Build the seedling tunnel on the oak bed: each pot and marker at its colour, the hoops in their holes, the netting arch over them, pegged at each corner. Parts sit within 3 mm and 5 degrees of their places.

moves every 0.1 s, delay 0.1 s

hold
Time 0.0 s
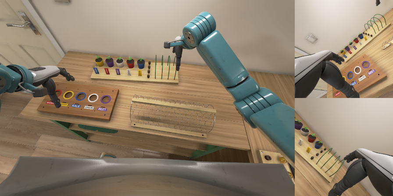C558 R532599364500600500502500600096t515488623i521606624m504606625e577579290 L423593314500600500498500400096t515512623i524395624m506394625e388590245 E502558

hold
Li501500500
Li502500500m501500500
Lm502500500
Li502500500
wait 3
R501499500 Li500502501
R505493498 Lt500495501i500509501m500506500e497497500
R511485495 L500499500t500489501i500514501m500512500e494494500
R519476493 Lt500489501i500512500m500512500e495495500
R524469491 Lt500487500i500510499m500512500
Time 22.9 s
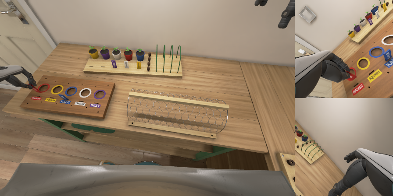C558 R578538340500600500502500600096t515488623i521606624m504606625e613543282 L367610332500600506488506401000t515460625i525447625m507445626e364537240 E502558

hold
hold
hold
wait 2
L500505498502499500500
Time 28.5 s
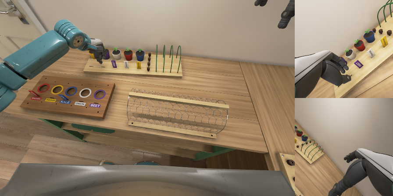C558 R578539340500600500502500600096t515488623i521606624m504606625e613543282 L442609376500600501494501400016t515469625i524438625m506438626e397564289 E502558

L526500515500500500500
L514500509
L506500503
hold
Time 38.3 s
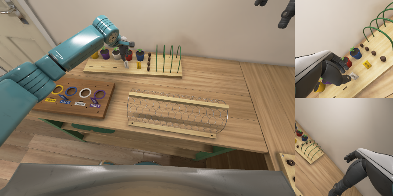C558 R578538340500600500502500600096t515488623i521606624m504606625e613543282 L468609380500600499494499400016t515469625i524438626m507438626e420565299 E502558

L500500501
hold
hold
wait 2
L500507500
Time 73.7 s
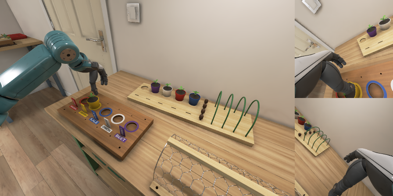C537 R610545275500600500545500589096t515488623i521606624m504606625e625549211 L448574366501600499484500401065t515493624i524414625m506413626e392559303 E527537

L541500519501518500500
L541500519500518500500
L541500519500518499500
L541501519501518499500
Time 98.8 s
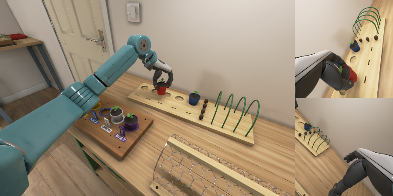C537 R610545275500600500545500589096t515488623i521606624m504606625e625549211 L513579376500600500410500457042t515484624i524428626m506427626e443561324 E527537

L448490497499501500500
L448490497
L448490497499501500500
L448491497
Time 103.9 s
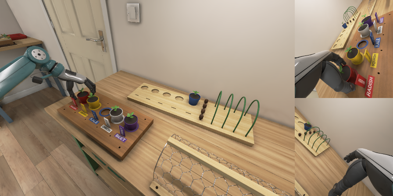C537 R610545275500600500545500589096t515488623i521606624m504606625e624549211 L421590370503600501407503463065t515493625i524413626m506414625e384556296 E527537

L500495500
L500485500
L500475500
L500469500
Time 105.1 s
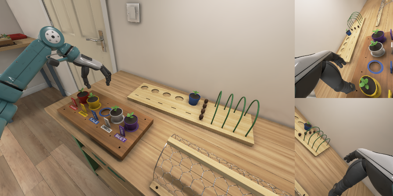C537 R610545275500600500545500589096t515488623i521606624m504606625e624549211 L446573370502600501408502462065t515493625i524413626m506413625e394558306 E527537

L554500499500499500500
L554501499
L554501499
L555500499500499500500
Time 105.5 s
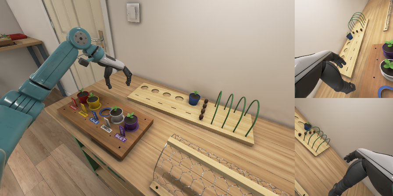C537 R610545275500600500545500589096t515488623i521606624m504606625e624549211 L469573370502600500408502461065t515493625i524413626m506413625e406562314 E527537

L555500499
L555500499
L554500500500499500500
L554500499
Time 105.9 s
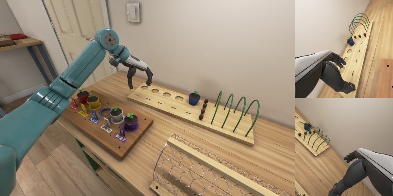C537 R610545275500600500545500589096t515488623i521606624m504606625e624549211 L492573370501600500409501460065t515493625i524413626m506413625e422563320 E527537

L554501499
L554501499501499500500
L555500499
L555500499500499500500
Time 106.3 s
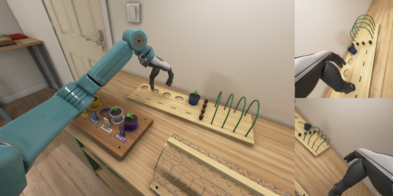C537 R610545275500600500545500589096t515488623i521606624m504606625e624549211 L516574369500600500409500458065t515493625i524413626m506413625e441561324 E527537

L554501499
L554501499
L553502500501499500500
L550504500
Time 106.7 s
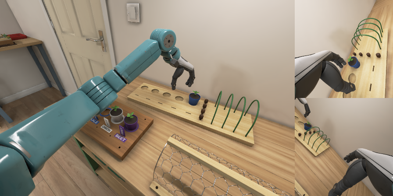C537 R610545275500600500545500589096t515488623i521606624m504606625e624549211 L539574369500600499409500458065t515493625i524413626m506413625e461555323 E527537

L541507499
L527509500
L514507501
L505504501
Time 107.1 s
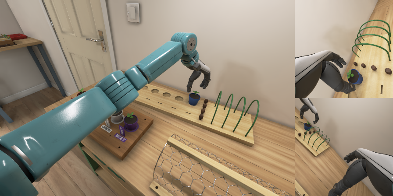C537 R610545275500600500545500589096t515488623i521606624m504606625e624549211 L554577369500600500410500457065t515493625i524413626m506413625e478549318 E527537

hold
hold
hold
hold
L500508500
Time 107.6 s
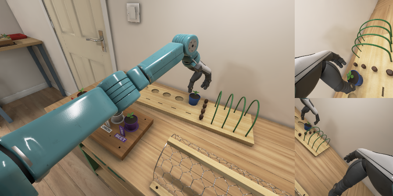C537 R610545275500600500545500589096t515488623i521606624m504606625e624549211 L555577369500600500410500457065t515493625i524413626m506413625e479548317 E527537

L500516500
L500523500
L500525500
L500523500
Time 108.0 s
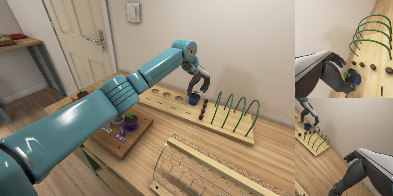C537 R610545275500600500545500589096t515488623i521606624m504606625e624549211 L555583369500600500410500457065t515493625i524413626m506413625e478552317 E527537

L500517500
L500509500500499500500
L500503500
hold
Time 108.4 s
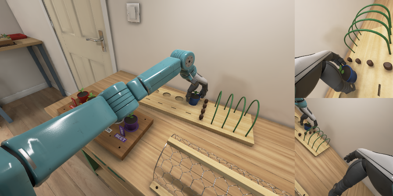C537 R610545275500600500545500589096t515488623i521606624m504606625e624549211 L555590369500600500410500457065t515493625i524413626m506413625e478556317 E527537

hold
Lt500495500i500502499m500505500
hold
Lt500495500i500503500
Lt500496500i500505500m500505500
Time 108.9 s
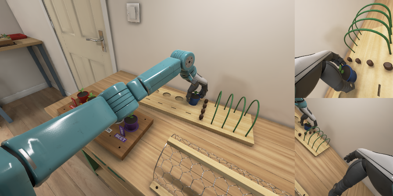C537 R610545275500600500545500589096t515488623i521606624m504606625e624549211 L555591369500600500410500456058t515489625i524415625m506418625e478556317 E527537

Lt500496500i500505500m500505500
Lt500496500i500505500
Lt500496500i500505500m500505500
Lt500496500i500505500m500505500
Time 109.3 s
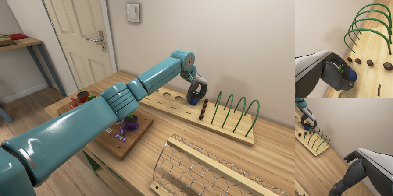C537 R610545275500600500545500589096t515488623i521606624m504606625e624549211 L555591369500600500410500456049t515485625i524421625m506422625e478556317 E527537

Lt500496500i500505500
Lt500501500i500505500m500499500
Li500505500
Lt500498500i500501500m500501500
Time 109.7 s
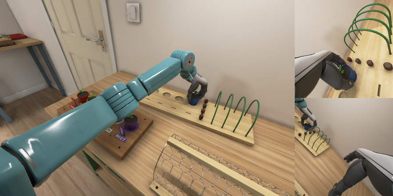C537 R610545275500600500545500589096t515488623i521606624m504606625e624549211 L555591369500600500410500456045t515485625i524426625m506424625e478556317 E527537

Lt500492499m500504499
Lt501487498i499502499m500506499
L500496500i499504499
L500489500t501489499i499506499m500506499
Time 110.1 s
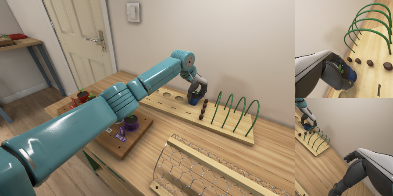C537 R610545275500600500545500589096t515488623i521606624m504606625e624549211 L555591369500600500410500456043t516483624i524426625m506425625e478556317 E527537

L493483499e491494506
L482483497500501500500
L469486495t500489498
L458489492
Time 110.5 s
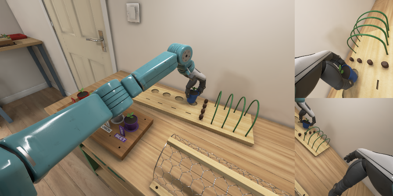C537 R610545275500600500545500589096t515488623i521606624m504606625e624549211 L550584368500600501410500457042t516483625i523426625m506425625e473555319 E527537

L452491491499501500500
L449492491
L449493491500501500500
L449493491500501500500
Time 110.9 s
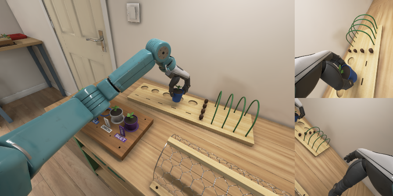C537 R610545275500600500545500589096t515488623i521606624m504606625e624549211 L527580364500600501409501458042t515483624i523426625m506425625e449564323 E527537

L449493491499501500500
L449493491499501500500e454502496
L449494491
L449493491499501500500
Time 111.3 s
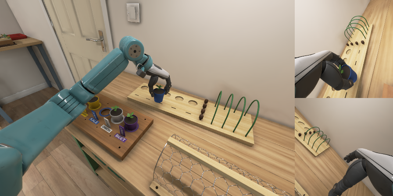C537 R610545275500600500545500589096t515488623i521606624m504606625e624549211 L508578360501600501409501459042t515483624i524426625m506425625e434566322 E527537

L449493492
L449493492500501500500
L449494491500502500500
L449494491
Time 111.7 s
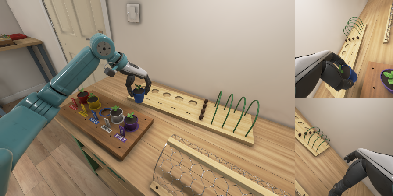C537 R610545275500600500545500589096t515488623i521606624m504606625e624549211 L486575356501600501408502460042t515483624i523426625m506425625e415566317 E527537

L450495492
L452497492
L456502492499501500500
L460507493
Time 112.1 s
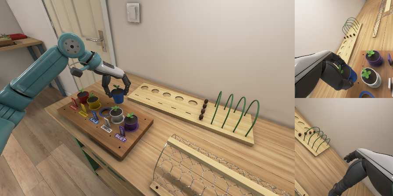C537 R610545275500600500545500589096t515488623i521606624m504606625e625549211 L466574352501600501408501461042t515483624i524426625m506425625e397562307 E527537

L468513494
L476518496e473473474
L485520497500501501500e481471481
L492519499e489483488
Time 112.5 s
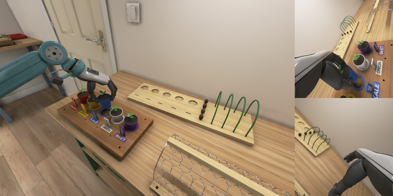C537 R610545275500600500545500589096t515488623i521606624m504606625e625549211 L453580350501600500407501462042t515483624i523426625m506425625e383552295 E527537

L497514500e496497495
L499507500e498502497
hold
hold
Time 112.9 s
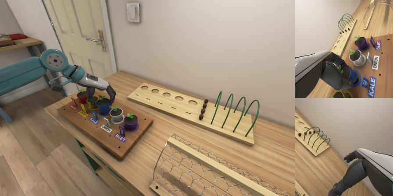C537 R610545275500600500545500589096t515488623i521606624m504606625e624550211 L452585350501600500407501463042t515483624i523426625m506425625e380548292 E527537

hold
hold
hold
L500503500501500499500
L500506500502500498500e498502497
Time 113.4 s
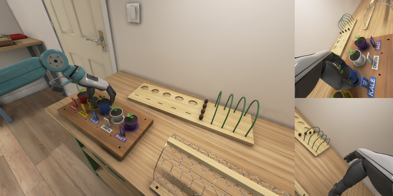C537 R610545275500600500545500589096t515488623i521606624m504606625e624550211 L452585350501600501407501463042t515483624i523426625m506425625e380549292 E527537

L500507500
L500506500
L500505500
L500506500
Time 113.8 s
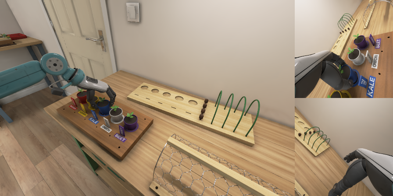C537 R610545275500600500545500589096t515488623i521606624m504606625e624549211 L452587350502600502407503463042t515483624i523426625m506425625e379549290 E527537

L500506500
L500504500
hold
L500501500
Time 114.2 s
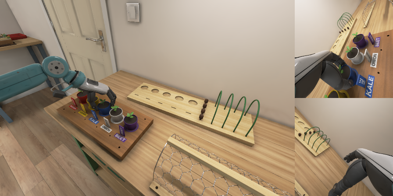C537 R610545275500600500545500589096t515488623i521606624m504606625e624549211 L452589350502600502407503463042t515483624i524426625m506425625e379551290 E527537

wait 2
Lt500495500i500503500m500503499
Lt500501500i500501500m500501500
Li500499500m500499500
Lt500501500i500498500m500498500
Lt500501500i500497500m500497500
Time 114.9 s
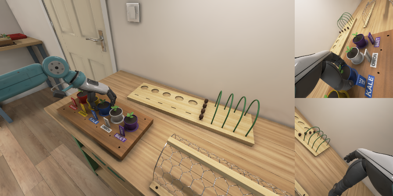C537 R610545275500600500545500589096t515488623i521606624m504606625e624549211 L452589350502600502407503463045t515485624i524425625m506424626e379551290 E527537

Lt500503500i500497500m500497500
Lt500508500i500491500m500491500
Lt500508500i500490500m500491500
hold
hold
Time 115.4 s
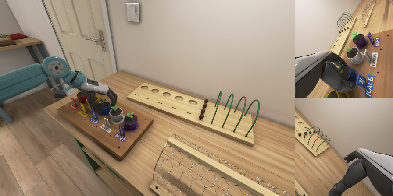C537 R610545275500600500545500589096t515488623i521606624m504606625e624549211 L452589350502600502407503463059t515490624i524417626m506416626e379551290 E527537

Li500499500
hold
L500496500
L500490500
L500481500
